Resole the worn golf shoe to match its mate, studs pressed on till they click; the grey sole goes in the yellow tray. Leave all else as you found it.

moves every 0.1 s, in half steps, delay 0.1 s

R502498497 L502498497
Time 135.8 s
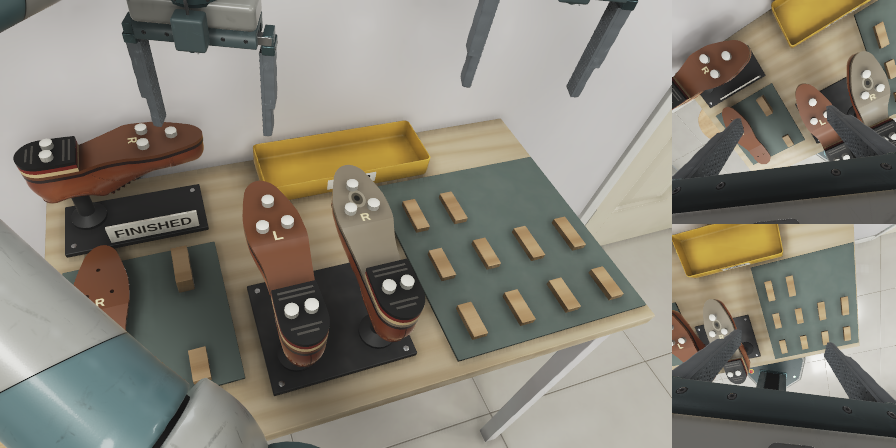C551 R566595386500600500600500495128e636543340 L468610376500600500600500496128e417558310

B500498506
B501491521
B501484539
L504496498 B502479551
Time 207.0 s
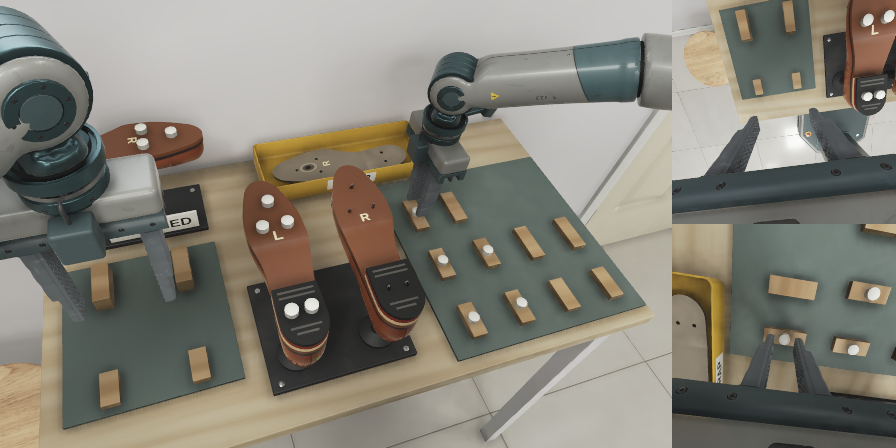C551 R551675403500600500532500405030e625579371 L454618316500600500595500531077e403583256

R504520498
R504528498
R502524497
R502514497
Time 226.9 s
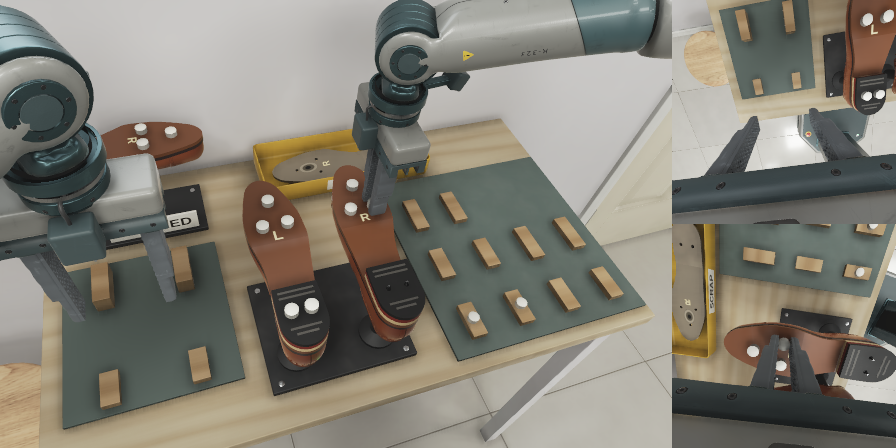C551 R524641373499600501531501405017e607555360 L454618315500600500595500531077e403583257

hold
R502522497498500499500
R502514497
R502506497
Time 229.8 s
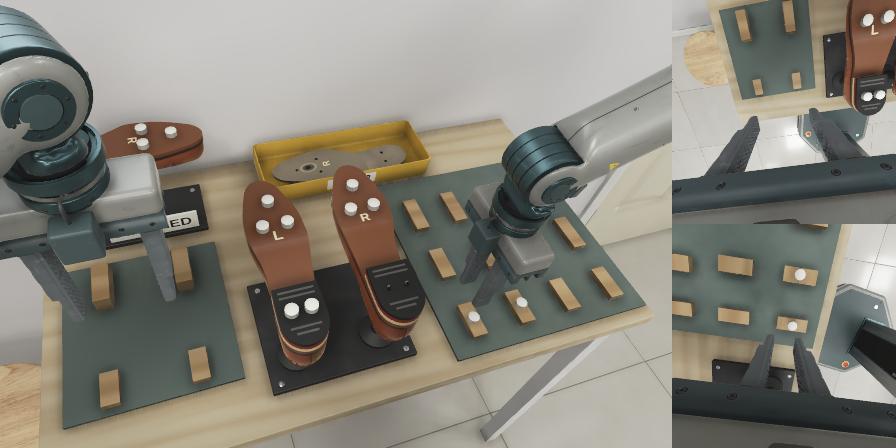C551 R567667349500600500531500405030e639557362 L454618316500600500595500531077e403583256

R514548490e494530515
Re496518509
hold
hold
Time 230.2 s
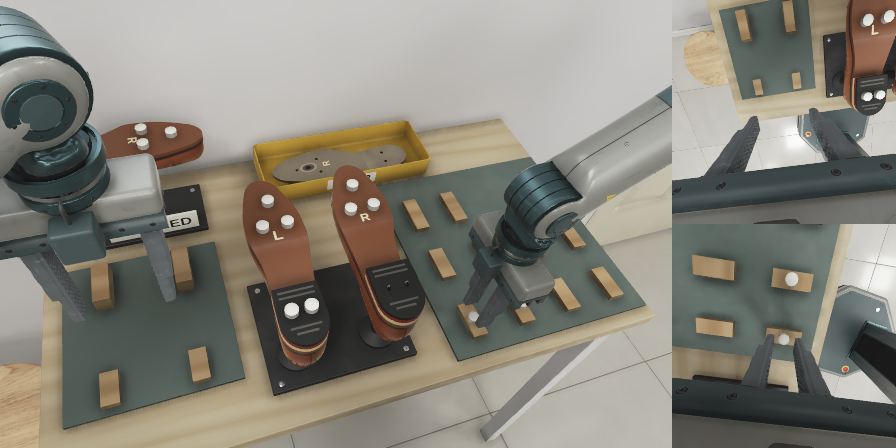C551 R569675348500600500531500405030e638560364 L454618316500600500595500531077e403583256

hold
R503510499
R503520499
R503526499
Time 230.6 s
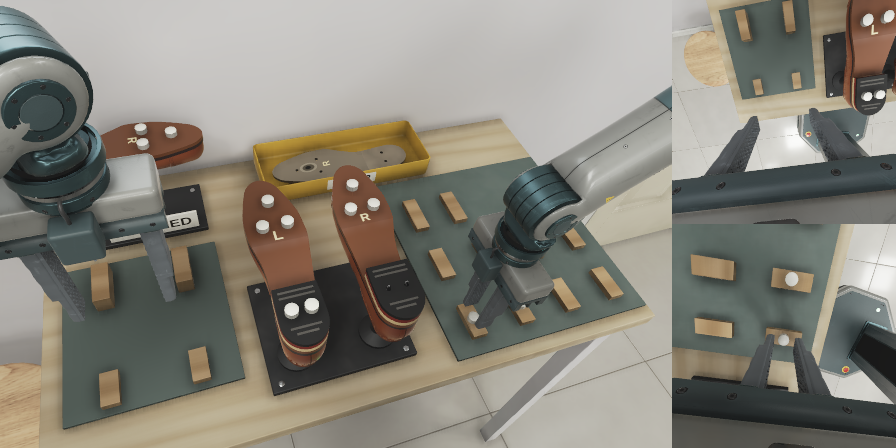C551 R569676348500600500531500405030e638562364 L454618316500600500595500531077e403583256

R503524499
hold
R501506498
hold
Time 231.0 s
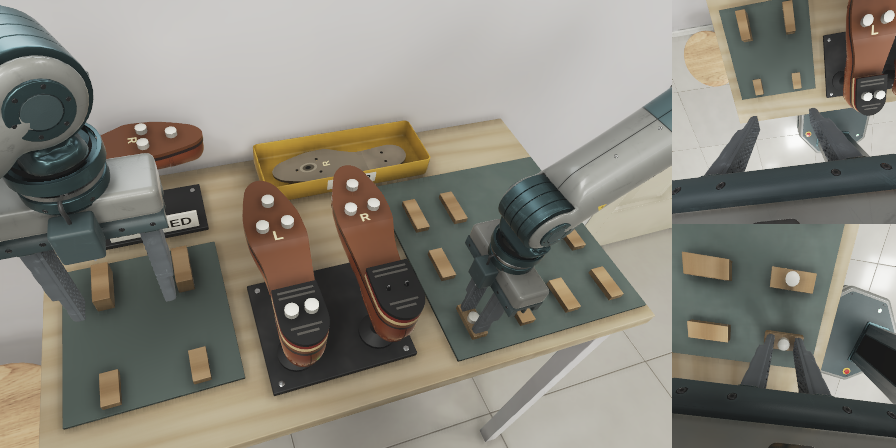C551 R569679348500600500531500405030e637564365 L454618316500600500595500531077e403583256

hold
hold
R503500499499500502470
hold
hold
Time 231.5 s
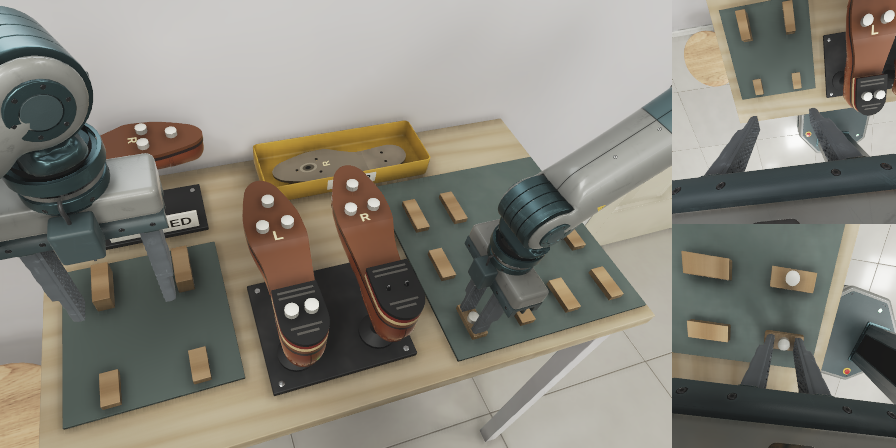C551 R569680348500600500531500405018e637564365 L454618316500600500595500531077e403583256

hold
R501486498
R499462497e502470487
R491430496
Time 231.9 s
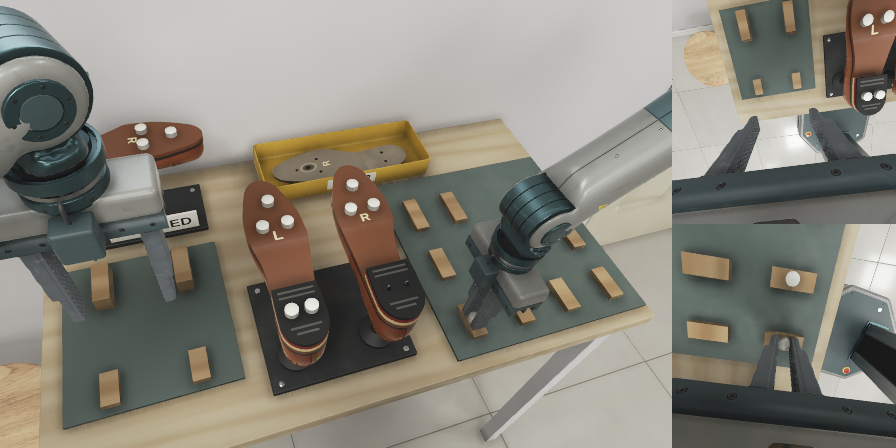C551 R569679348500600499531500405017e638563365 L454618316500600500595500531077e403583256

R480404494
R471390490
R463384487
R460384488e487438465
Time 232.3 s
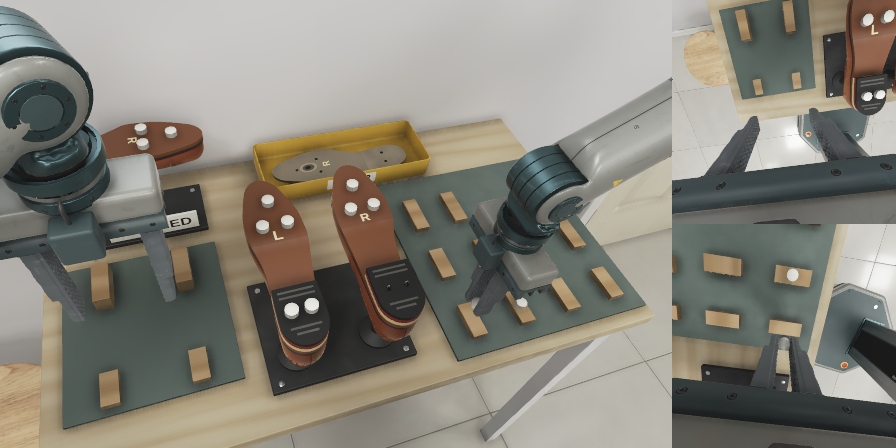C551 R565662347500600500531500405017e638552359 L454618316500600500595500531077e403583256

R458384486
R452388485
R439398480
R419418477
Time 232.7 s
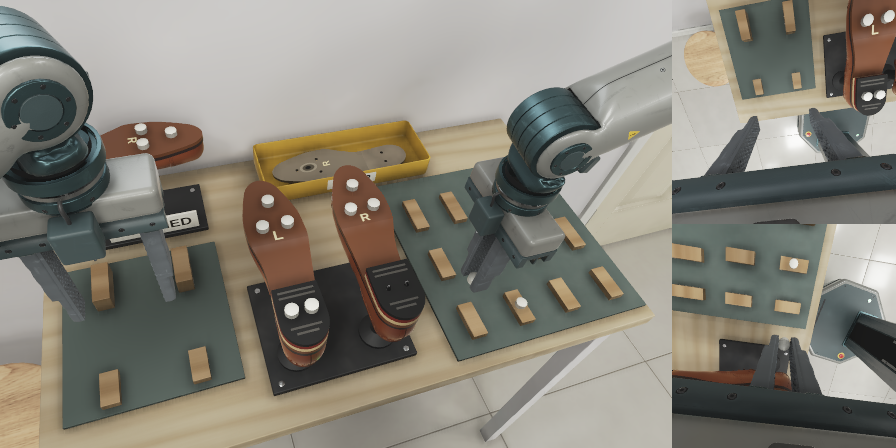C551 R558645345500600500531500405017e636544355 L454618316500600500595500531077e403583256

R401446472500500500500e406474482
R392472470e391484487
R395488470
R411500474
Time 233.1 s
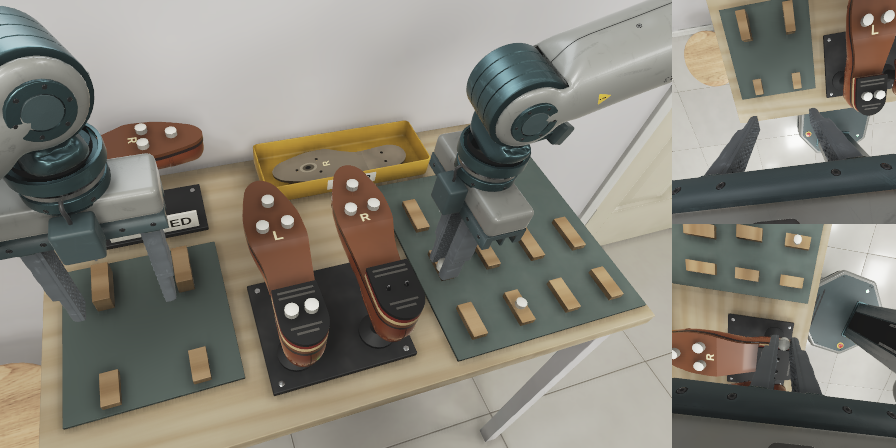C551 R542634341500600500531500405017e622539351 L454618316500600500595500531077e403583256

R434510480
R458520486
R478526493
R492526497
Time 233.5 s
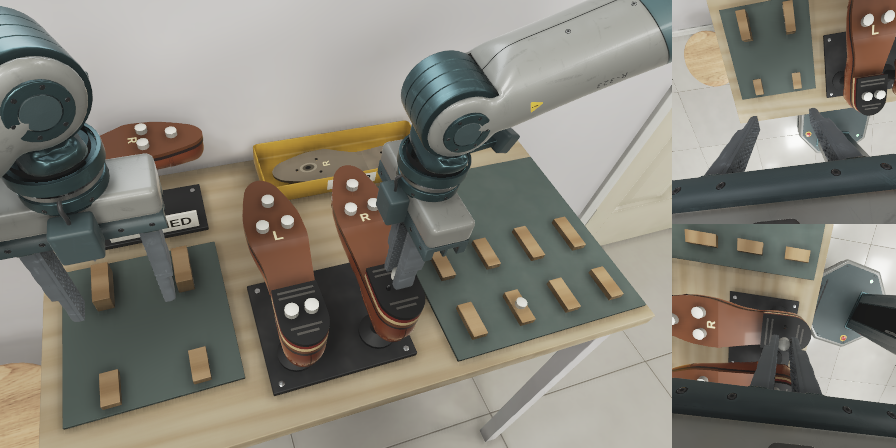C551 R529635337500600500531500405017e609540350 L454618316500600500595500531077e403583257

hold
hold
R502500497
hold
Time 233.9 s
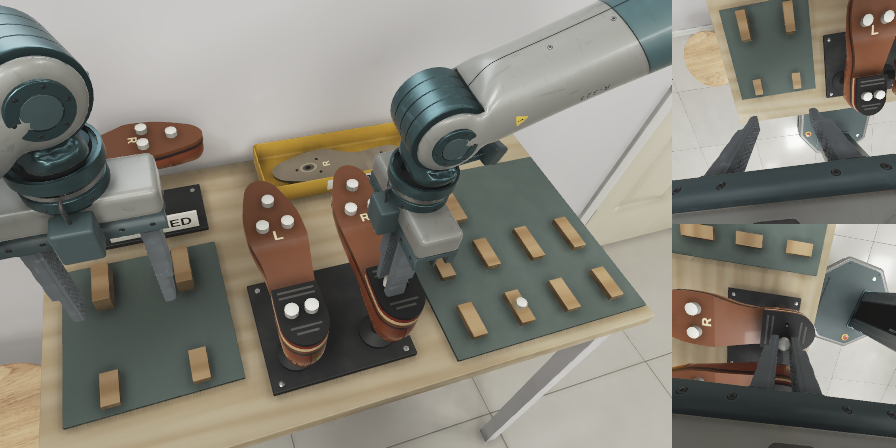C551 R528639337500600500531500405017e607541351 L454618316500600500595500531077e403583257

hold
R501504498
R502510497
R504518498
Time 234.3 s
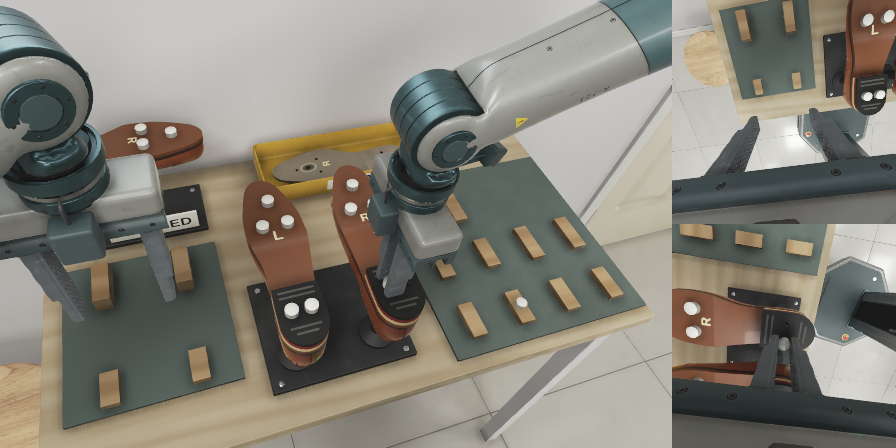C551 R528639337500600500531500405017e607541351 L454618316500600500595500531077e403583257

R504520498
R501522498
R501524498
hold
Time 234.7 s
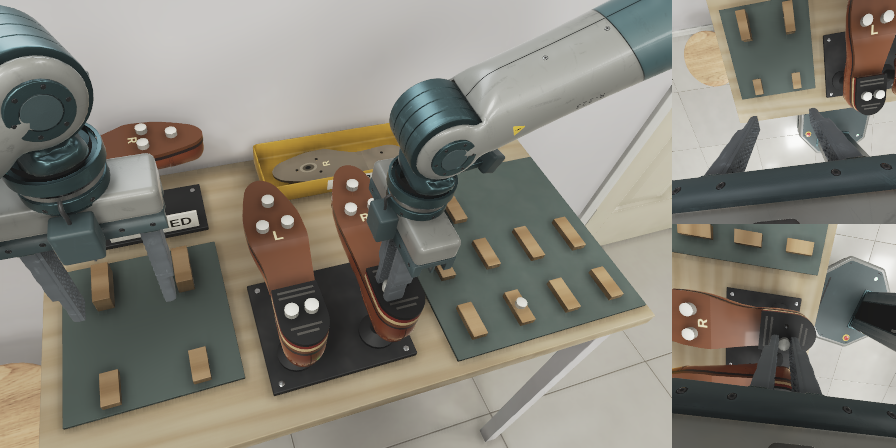C551 R528641337500600500531500405017e606542352 L454618315500600500595500531077e403583257

hold
R502524497
R502522497
R502514497
R502506497e495500497
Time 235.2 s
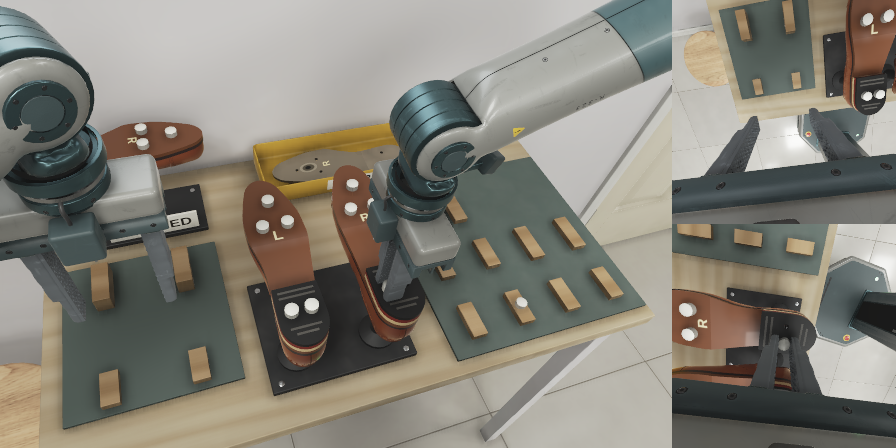C551 R528641337500600500531500405017e606543352 L454618316500600500595500531077e403583257

R502498497
R502492497
hold
hold
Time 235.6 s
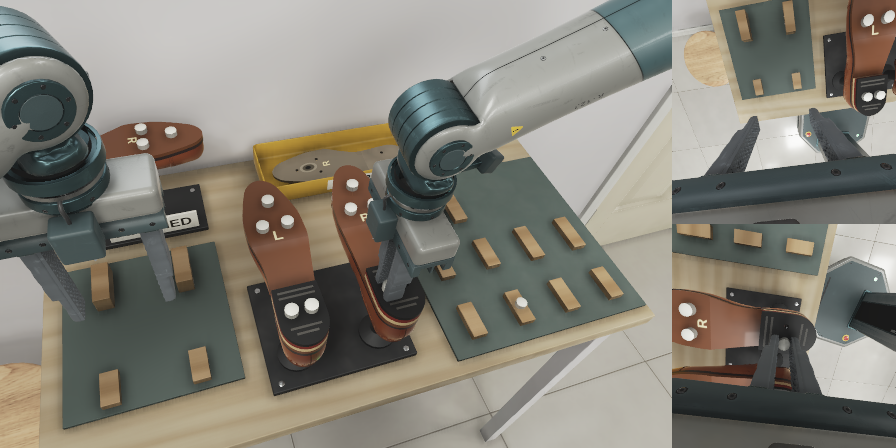C551 R528641337500600500531500405017e606542351 L454619316500600500595500531077e403583257

hold
hold
R502490497500500500513
hold
hold
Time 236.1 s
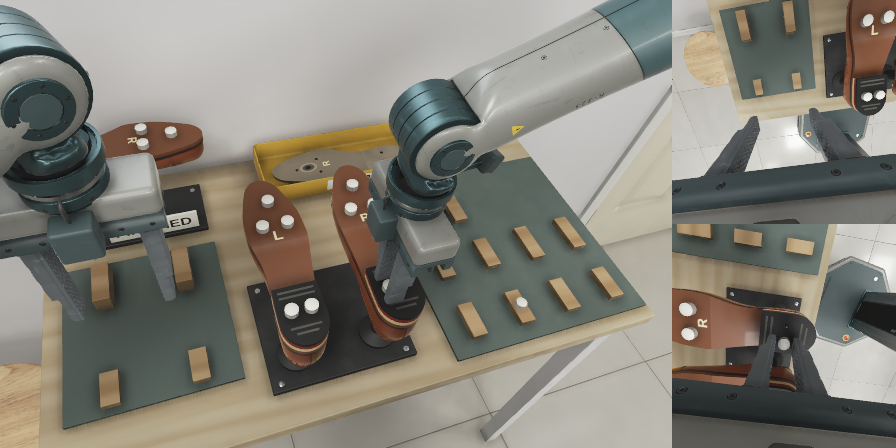C551 R528640337500600500531500405030e606541350 L454618316500600500595500531077e403583257

R503500499
R504488501
R511462502
R536450507
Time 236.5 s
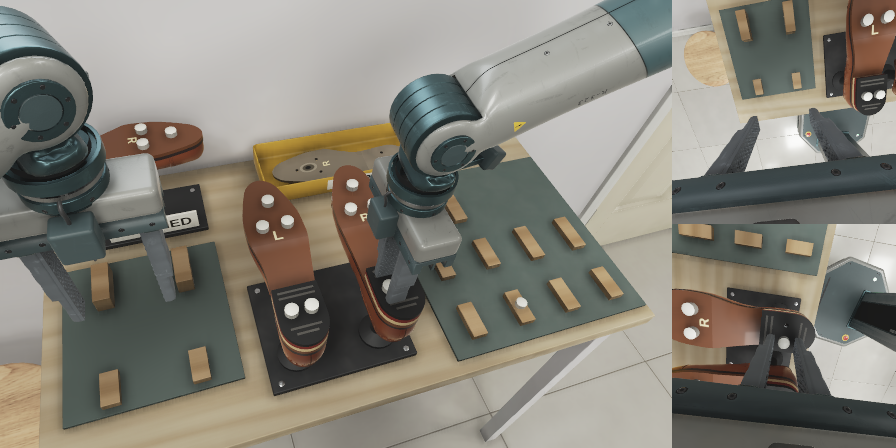C551 R528639337500600500531500405030e606541351 L454618316500600500595500531077e403583257

R573460518
R606482528
R623500535e619502510
R626520535
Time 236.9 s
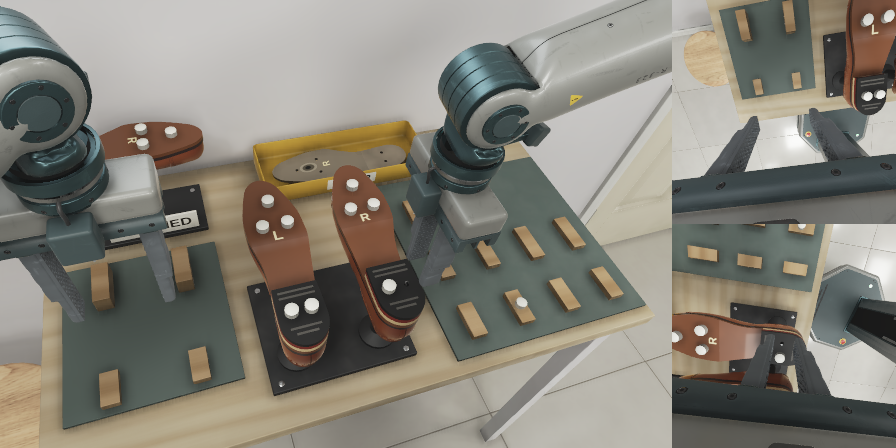C551 R540633341499600500531500405030e618539351 L454618316500600500595500531077e403583257

R620538533
R611558529
R603574526e584544518
R597586525e575548517
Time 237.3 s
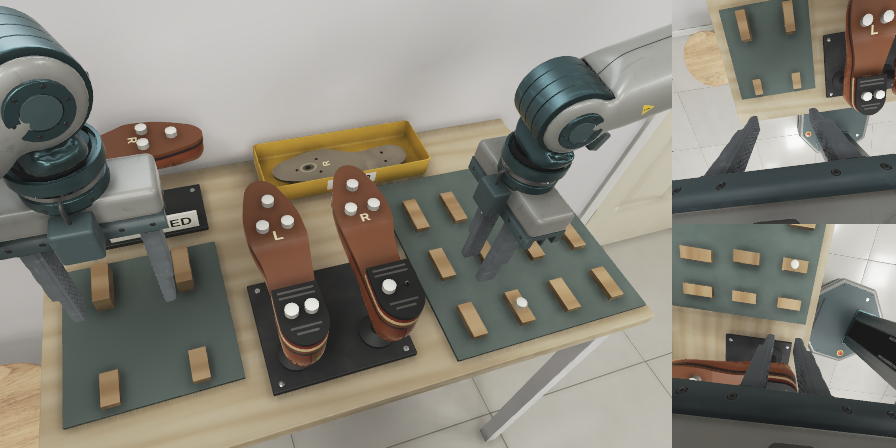C551 R563643347499600500531500405030e642544354 L454618316500600500595500531077e403583256

R594590525e571552517
R594590525e571556517
R592592524
R589586522
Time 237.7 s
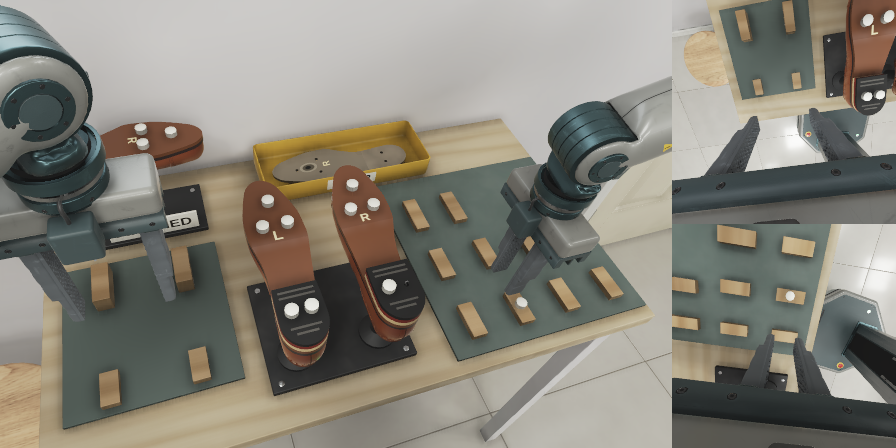C551 R579659352500600500531500405030e655554357 L454618316500600500595500531077e403583256

R579578519
R559566516
R538558509e520536509
R519542503e503524509
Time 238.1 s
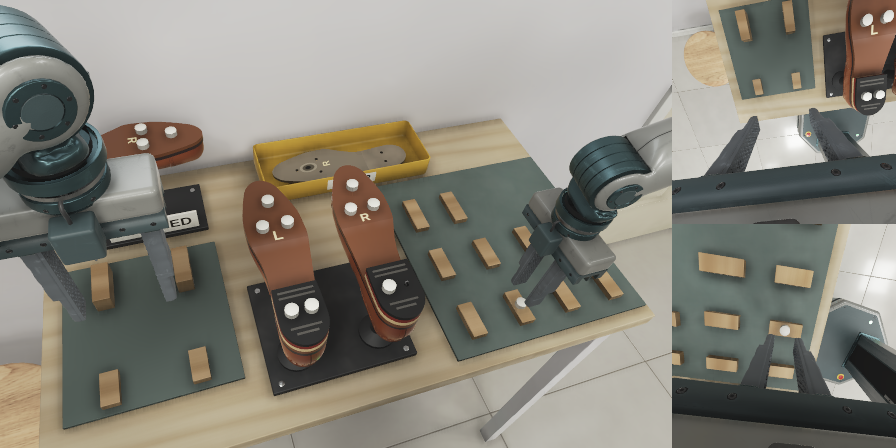C551 R590671355500600500531500405030e665563358 L454618316500600500595500531077e403583256

hold
R503508499
hold
hold
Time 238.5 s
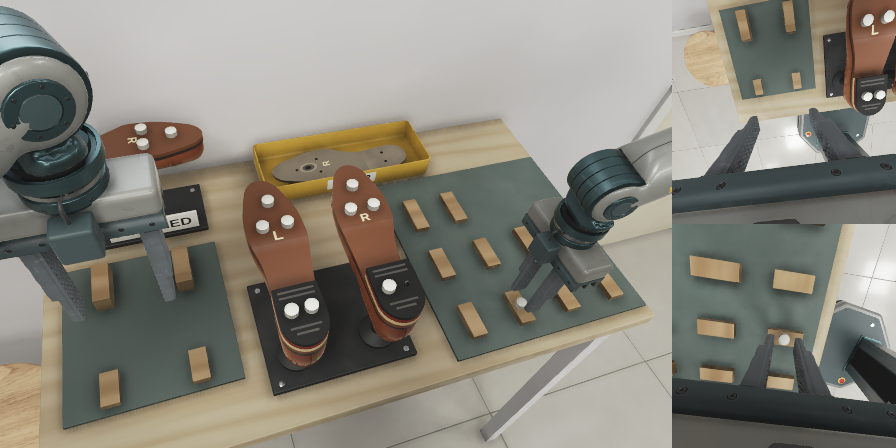C551 R591675356500600500531500405030e664565359 L454618316500600500595500531077e403583256

hold
R501508498
R501518498
R501526498
R503524499e502532511
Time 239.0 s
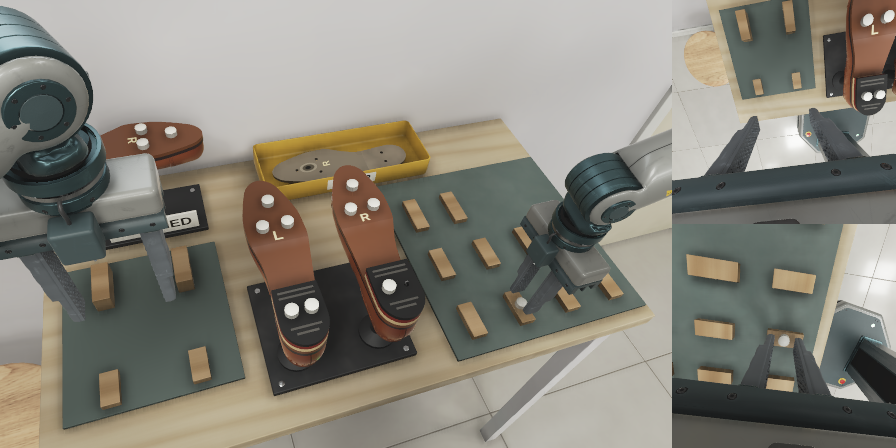C551 R590677356500600500531500405030e664565359 L454618316500600500595500531077e403583256

R502516497e504528508
hold
hold
hold
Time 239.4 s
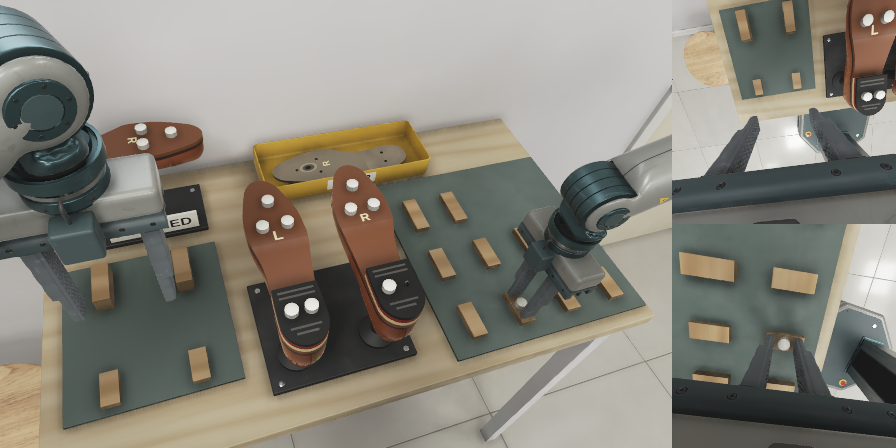C551 R591679355500600500531500405030e664570361 L454618316500600500595500531077e403583256

R501498498500500500470
hold
hold
hold
R501494498
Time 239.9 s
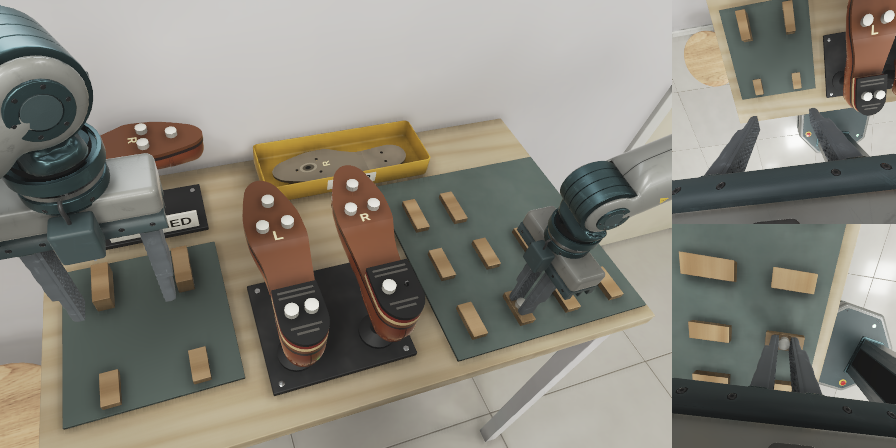C551 R590679355500600500531500405017e664570361 L454618316500600500595500531077e403583256

R498472499
R491446496
R466420489
R441408480e451436491
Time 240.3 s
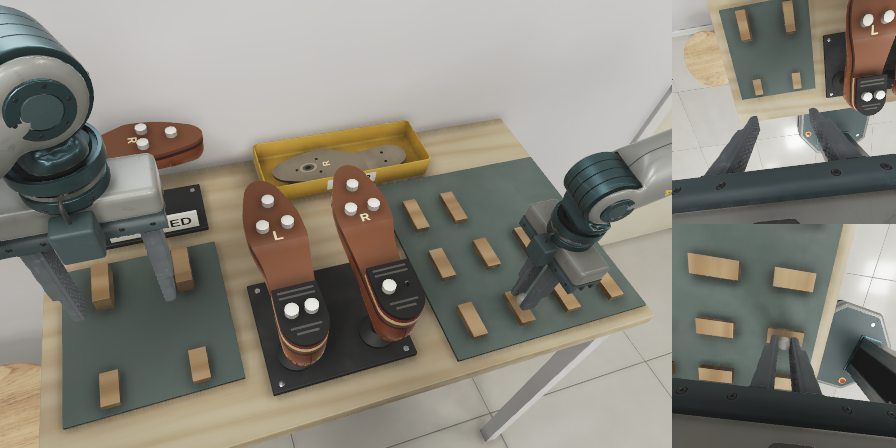C551 R588672355500600500531500405017e664565359 L454618316500600500595500531077e403583256

R422402476
R414402473
R413402472
R414402471
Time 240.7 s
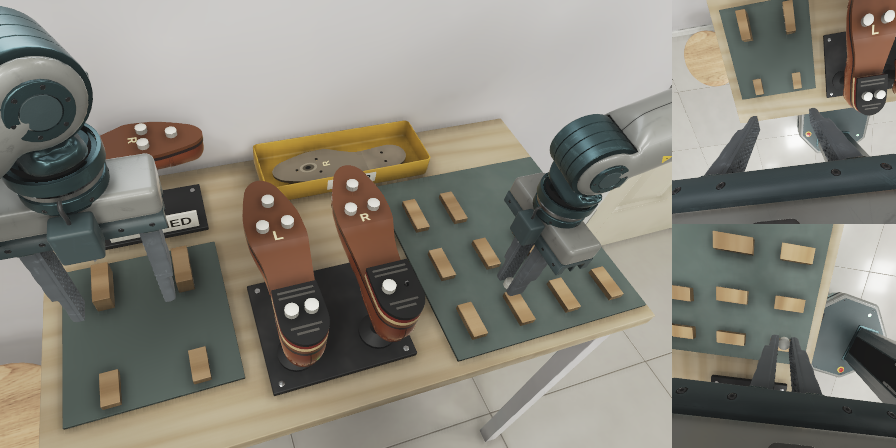C551 R576657351500600500531500405017e655556358 L454618316500600500595500531077e403583256

R415404472e426442481
R413406472
R405418469
R394434467
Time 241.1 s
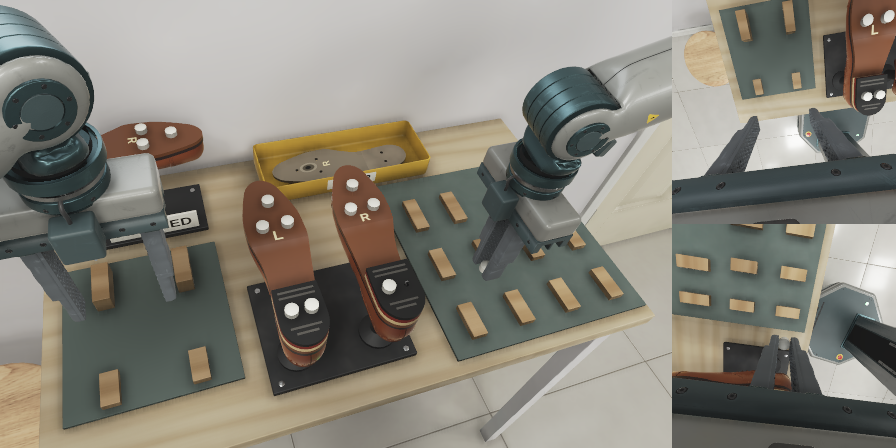C551 R558639346500600500531500405017e638543354 L454618316500600500595500531077e403583256

R388458465e390476488
R390480467
R409498470
R434510477
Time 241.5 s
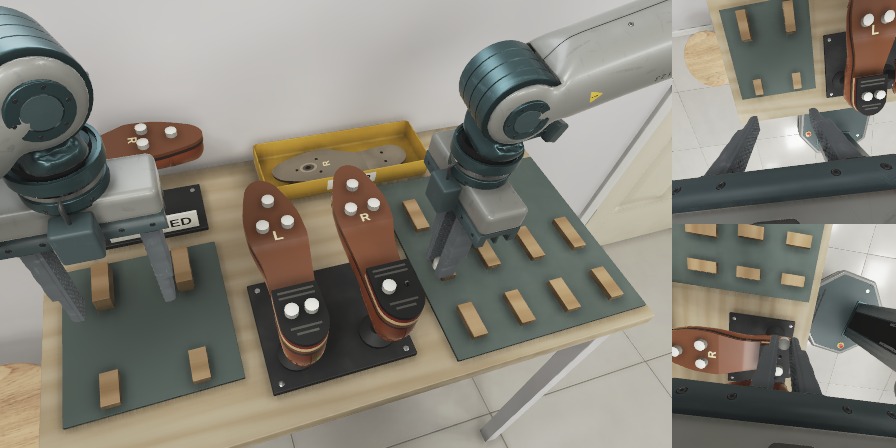C551 R541634341501600500531499405017e624540352 L454619316500600500595500531077e403583257

R463524487
R483530493
R495524497
hold
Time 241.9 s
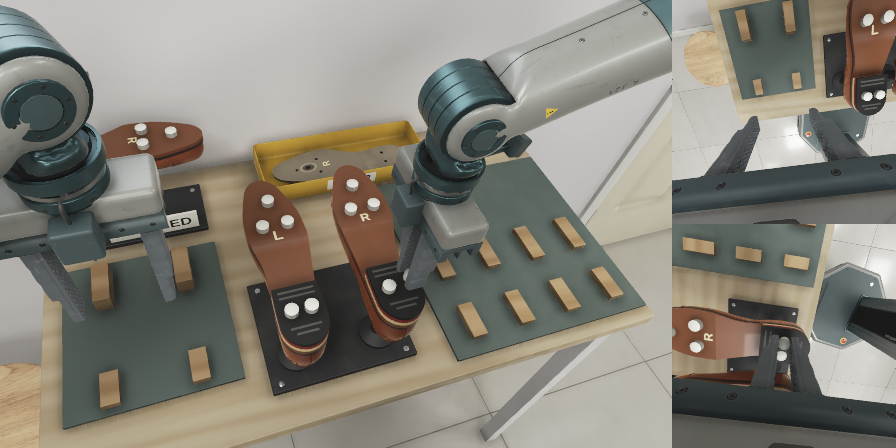C551 R534638339500600500531500405017e614542353 L454618316500600500595500531077e403583257

R501502498
hold
hold
R503504499
R504512501
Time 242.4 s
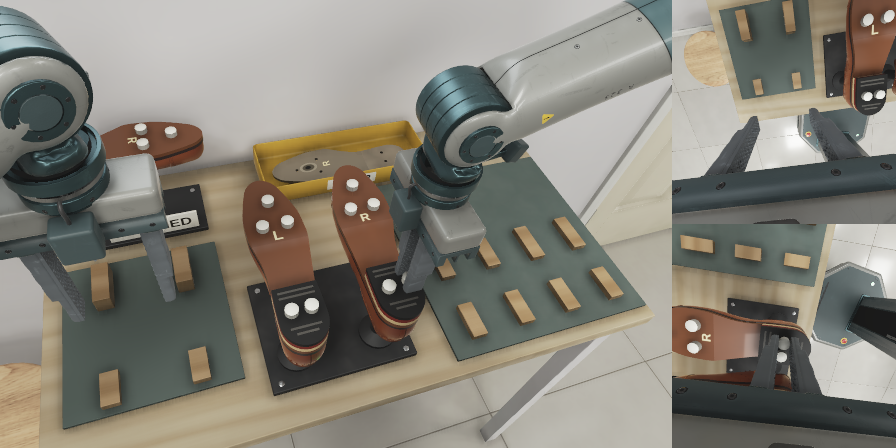C551 R534639339500600500531500405017e613543353 L454618316500600500595500531077e403583257

R503518499
R503520499
R504522498
R504524498
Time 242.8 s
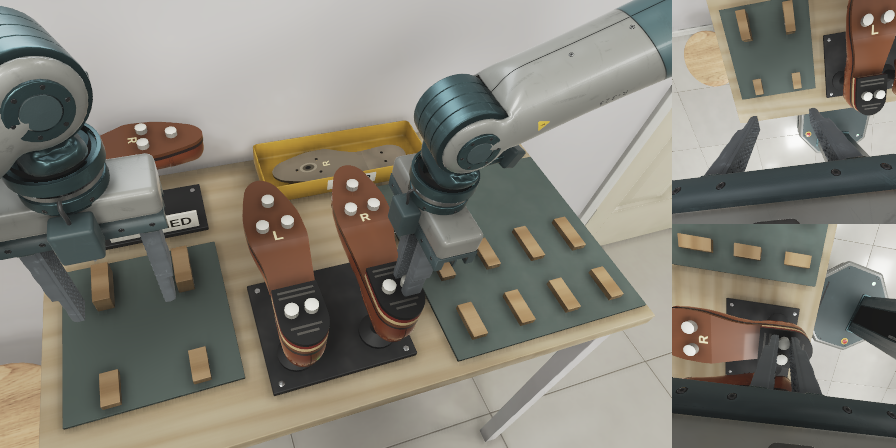C551 R534641339500600500531500405017e613544354 L454618316500600500595500531077e403583257

R506526499
hold
hold
R506522499
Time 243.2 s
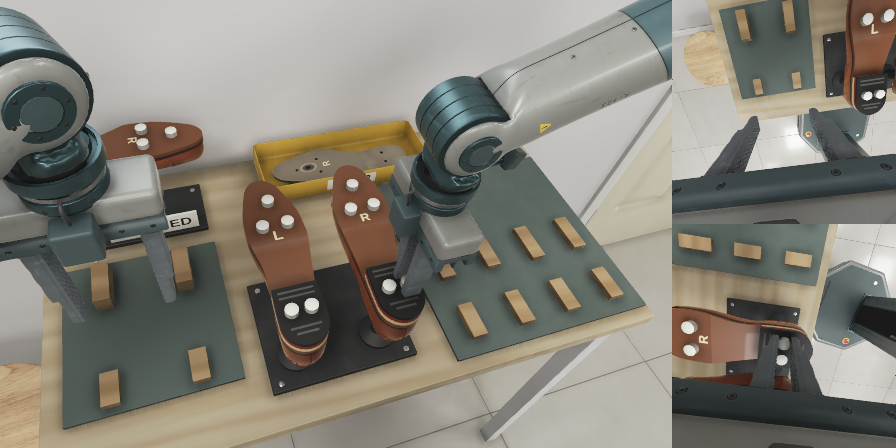C551 R534642339499600500531500405017e613544354 L454618315500600500595500531077e403583257

R506514499
R506506499e492498497
R506498499
R506492499
hold
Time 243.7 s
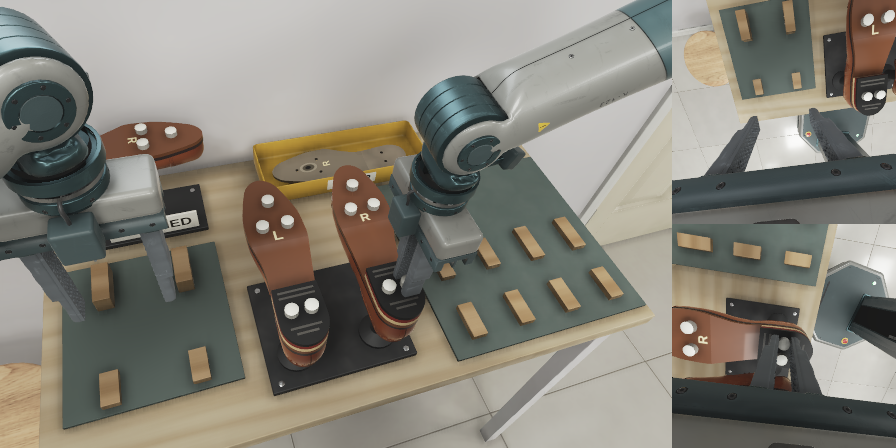C551 R534642339500600500531500405017e613543354 L454619316500600500595500531077e403583257

hold
hold
R506492499501500498513
hold
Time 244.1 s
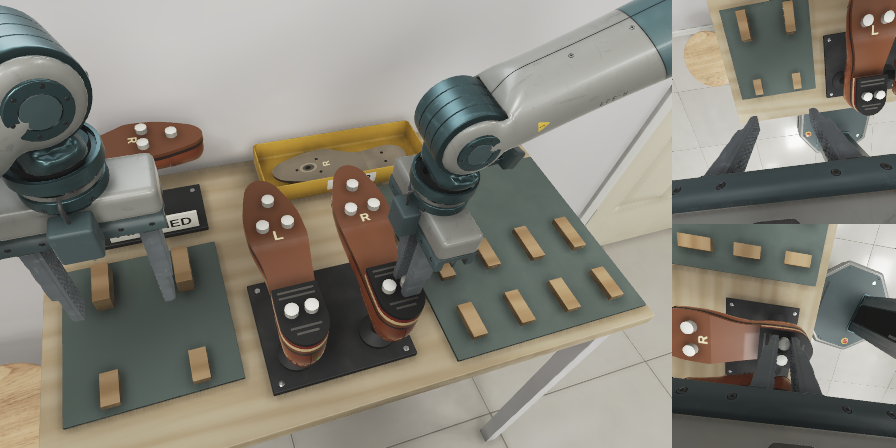C551 R534642339500600500531500405017e613543353 L454618316500600500595500531077e403583257

hold
R501496498
R501486498
R501466498
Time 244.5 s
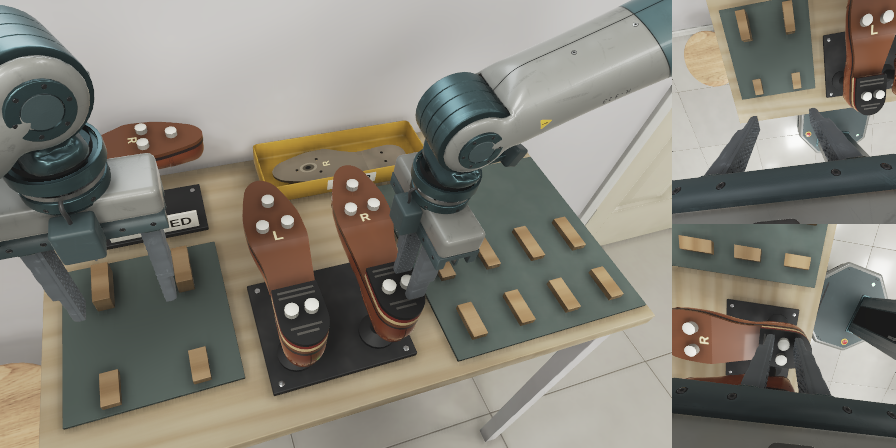C551 R534641339500600500531500405030e613543353 L454618316500600500595500531077e403583257

R502440508502500501540
R502420523502500501540 L504498498
R504412544500500500520
R503412563
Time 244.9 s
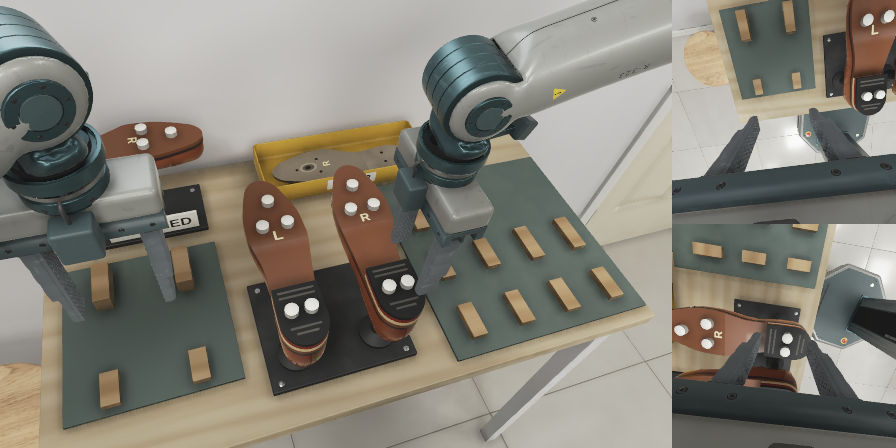C551 R534628343500600500531500405078e616539351 L454618316500600500595500531077e403583257

R503420574e517494497
R503424574
R504434565
R502448550
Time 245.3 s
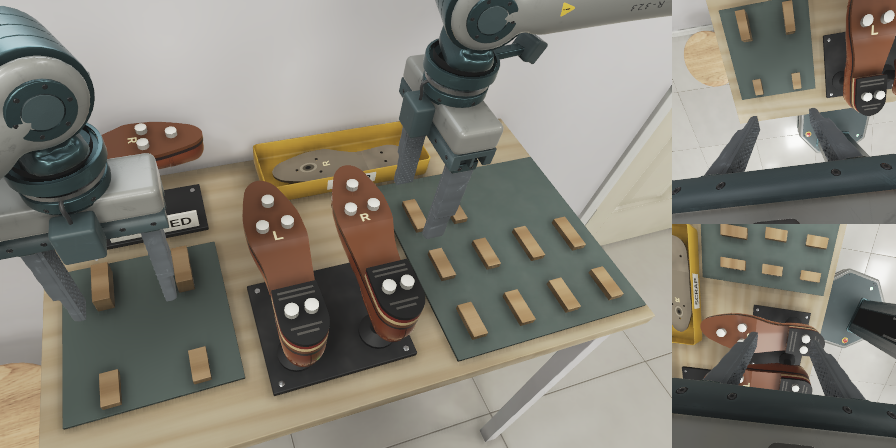C551 R534615356500600500532499405080e619538351 L454619316500600500595500531077e403583257

R502466533
R502482518
hold
hold
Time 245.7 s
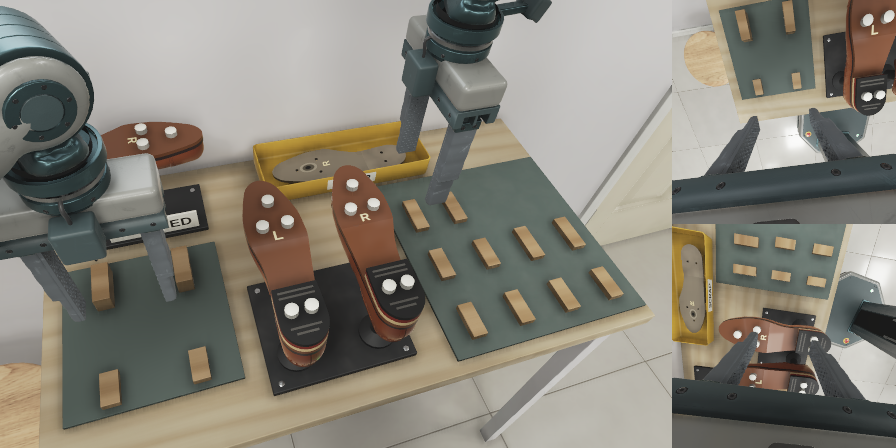C551 R534611360500600500532500405080e619538351 L454618316500600500595500531077e403583257

hold
hold
hold
hold
